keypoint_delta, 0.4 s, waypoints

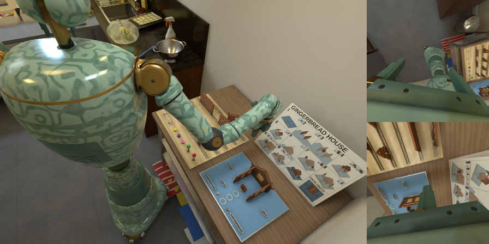R 378 758 555, 0 100 -1, 88 0 47, 0. L -531 422 843, 0 100 0, 100 0 -3, 110. Base. Camera 942, 3 77 64, 100 -3 0

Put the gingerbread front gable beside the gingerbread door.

R472501647499501502499501502 L500500500 B500500500
